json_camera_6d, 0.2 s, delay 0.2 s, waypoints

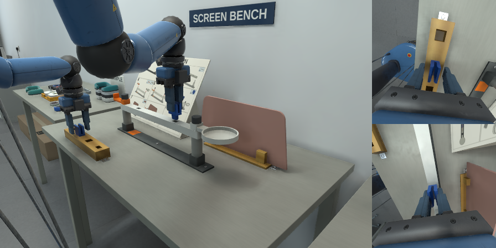R -35 -55 821, 2 94 33, 75 -24 62, 20. L -391 16 969, 2 94 33, 75 -24 62, 46. Base. Camera 387, -2 -94 -33
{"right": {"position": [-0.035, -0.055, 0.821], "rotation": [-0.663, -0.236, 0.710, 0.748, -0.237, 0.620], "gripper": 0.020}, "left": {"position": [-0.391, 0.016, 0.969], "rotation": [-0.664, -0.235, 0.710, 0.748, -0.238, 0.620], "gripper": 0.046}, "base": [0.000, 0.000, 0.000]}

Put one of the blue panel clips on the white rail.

{"right": {"position": [-0.035, -0.030, 0.829], "rotation": [-0.659, -0.237, 0.714, 0.752, -0.237, 0.616], "gripper": 0.000}, "left": {"position": [-0.391, 0.016, 0.969], "rotation": [-0.655, -0.237, 0.718, 0.756, -0.235, 0.611], "gripper": 0.046}, "base": [0.000, -0.001, 0.000]}
